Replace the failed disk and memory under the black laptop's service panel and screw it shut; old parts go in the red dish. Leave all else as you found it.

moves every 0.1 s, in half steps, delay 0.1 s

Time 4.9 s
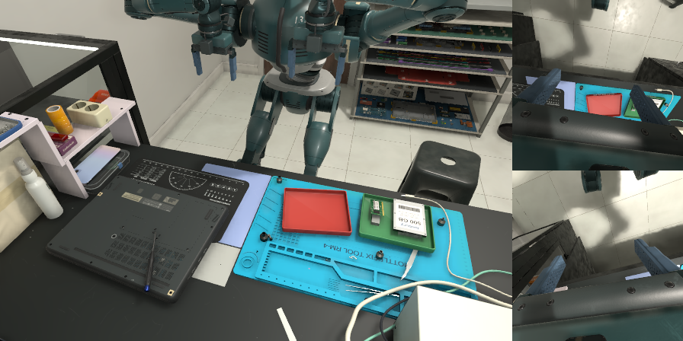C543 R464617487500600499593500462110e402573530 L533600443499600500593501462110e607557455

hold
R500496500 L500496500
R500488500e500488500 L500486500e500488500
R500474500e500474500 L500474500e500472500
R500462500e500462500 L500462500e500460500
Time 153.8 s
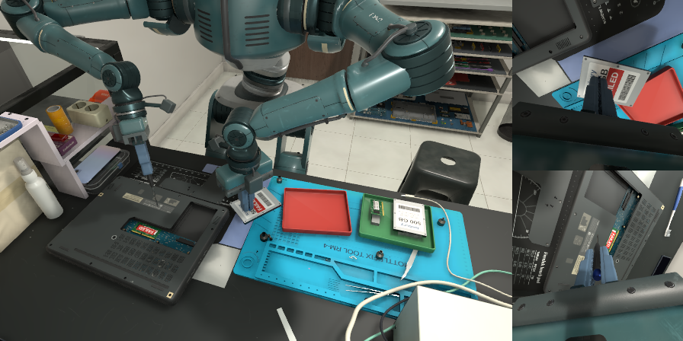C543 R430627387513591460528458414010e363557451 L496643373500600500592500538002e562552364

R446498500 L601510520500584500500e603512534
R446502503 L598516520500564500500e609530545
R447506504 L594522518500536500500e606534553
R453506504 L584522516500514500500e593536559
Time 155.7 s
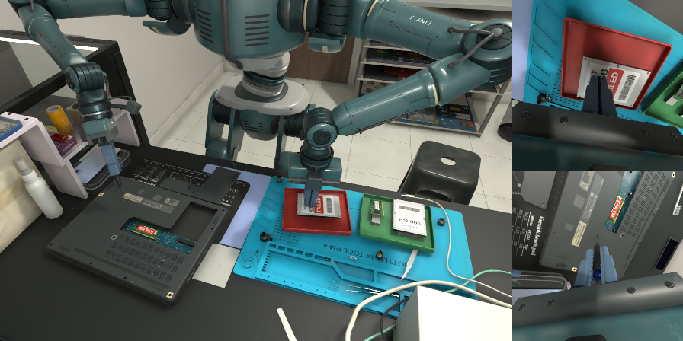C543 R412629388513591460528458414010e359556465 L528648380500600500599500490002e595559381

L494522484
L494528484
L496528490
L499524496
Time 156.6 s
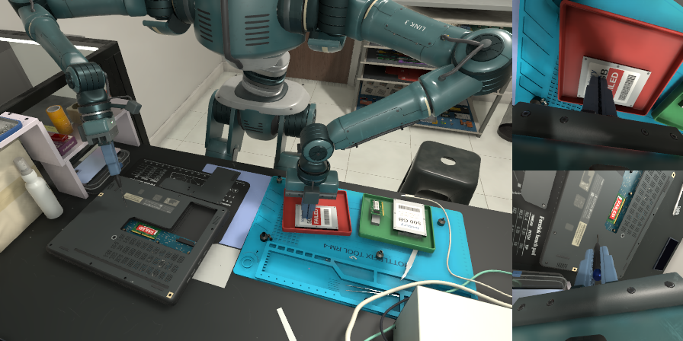C543 R412629388513591460528458414010e359556465 L527655376500600500599500490002e591562378

hold
L504512499500500500500
hold
R501500499 L506506500
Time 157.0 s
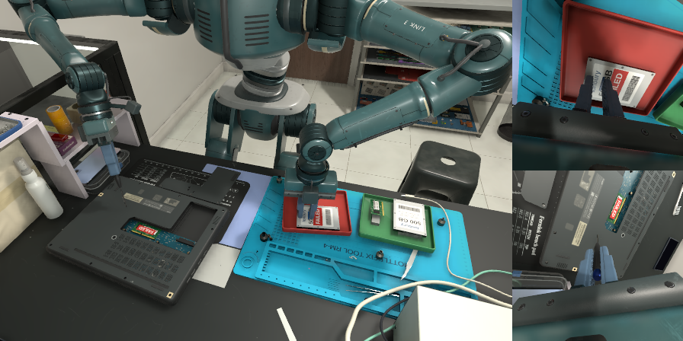C543 R412629388513591460528458414010e359556465 L526655376500600500599500490016e591562378

L506496500
L513482499
L526466499500502500500
L548464497500506500500e557488551
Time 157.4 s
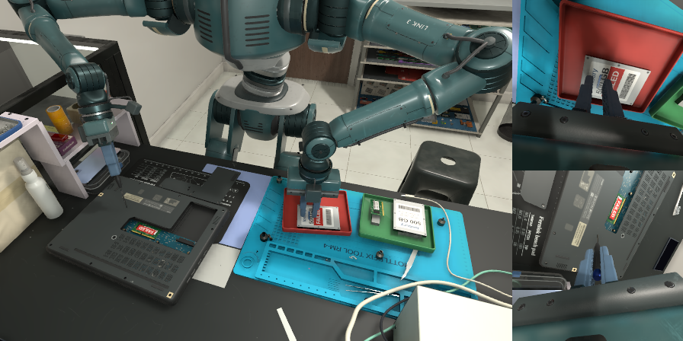C543 R413629388513591460528458414010e359556465 L529651376500600500599500489016e595560381

L575474494497508500500e574494576
L597484494497510500540
L607490493499510499540
L608492492499510499540
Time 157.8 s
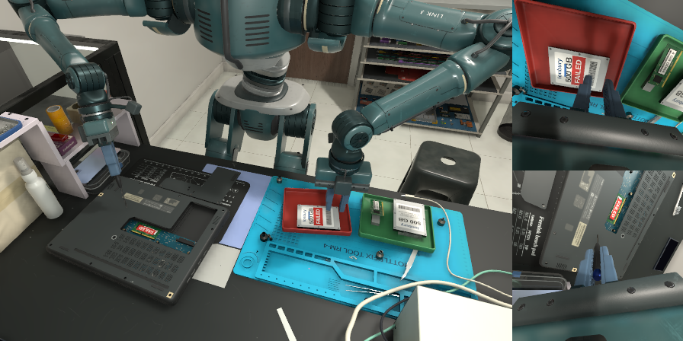C543 R413629388513591460528458414010e359556465 L548647375500600499598500483029e611559401

L609494494499512499540
L611494492499512499540
L611494492499512499538
L601496493497512497500
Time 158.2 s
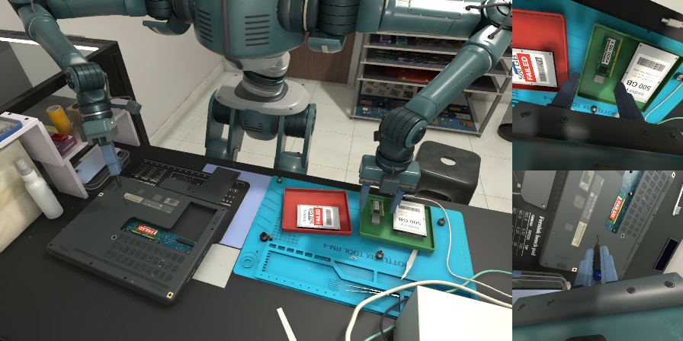C543 R413629388513591460528458414010e359556465 L568646374500600499597500476060e618559418

L587500495497510497500e509504561
L561502496499506499500
L534504496
L514504498500502500500
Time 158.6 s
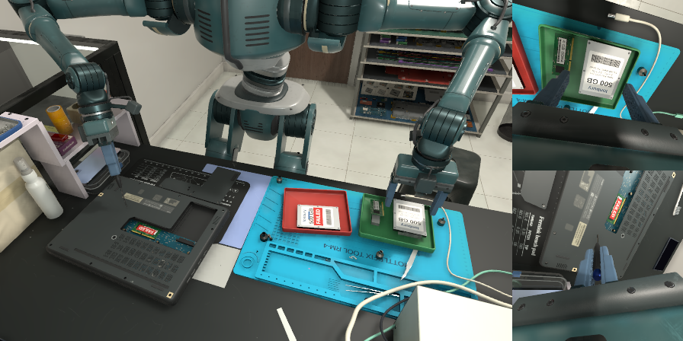C543 R413629388513591460528458414010e359556465 L585646373500600498595499470085e621559433

hold
hold
hold
L499506501
L499514501
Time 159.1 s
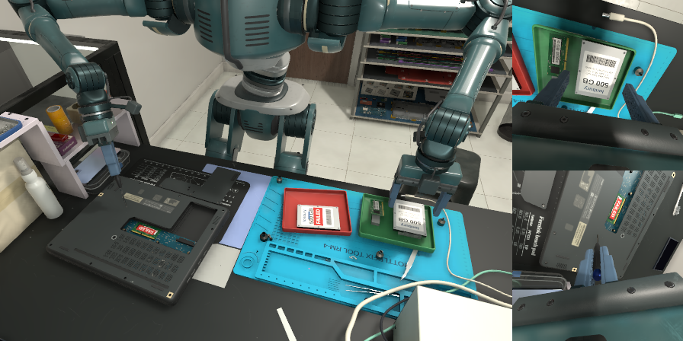C543 R413629388513591460528458414010e359556465 L586646373500600498595499469085e621559433

L500522500
L501526501501500499500
L501524501
L500518500
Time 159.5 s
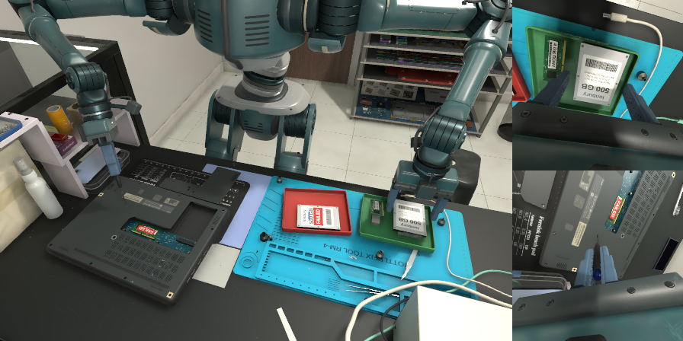C543 R413629388513591460528458414010e359556465 L586651373500600499595499469085e621559430

L500512500
L500508500e499494490
Le500492494
L499500499500500500479
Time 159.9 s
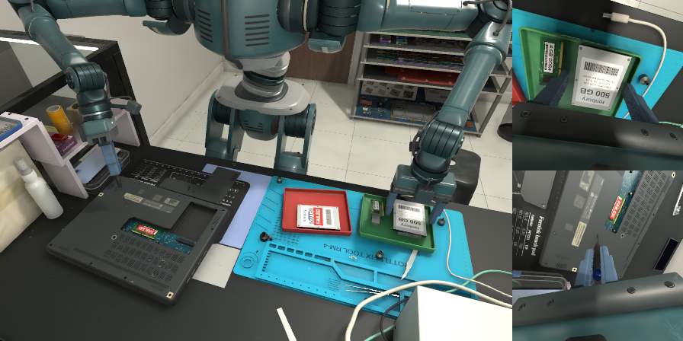C543 R413629388513591460528458414010e359556465 L586653373501600498595499469085e620559428

hold
hold
hold
L500498500
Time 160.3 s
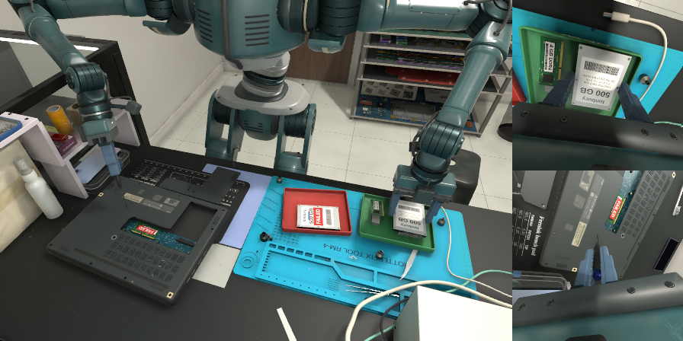C543 R413629388513591460528458414010e359556465 L586653373501600499595499469069e620558427

L500492500500500500493
L499482501500500500504
L490470501
L479460500
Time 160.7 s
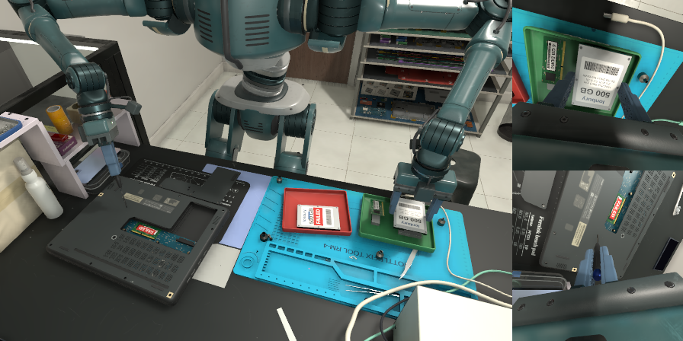C543 R413629388513591460528458414010e359556465 L585651373501600499595499469069e620558428

L453460499
L426466499
L405472499
L394478498
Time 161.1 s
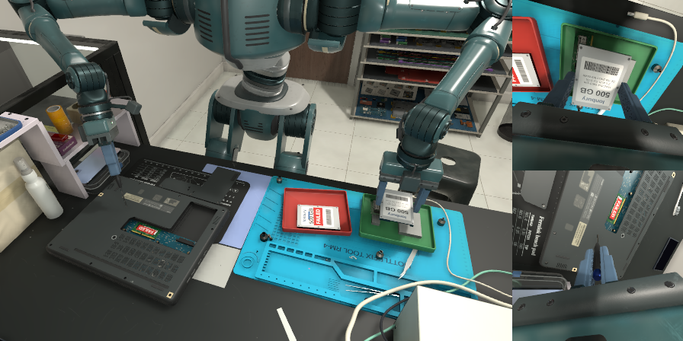C543 R413629388513591460528458414010e359556465 L571642373501600498595498469069e619558423

L384484499501502501500
L378490499
L375498499503502500500e441502376
L373502498503504500500e418502372
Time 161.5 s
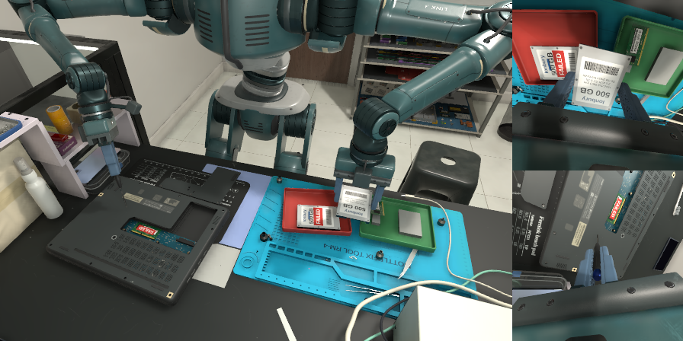C543 R413629388513591460528458414010e359556465 L549640373501600499595498468069e614559406

L371502497e402500378
L370504498503504500500
L370502498503504500500
L371504500501504499500
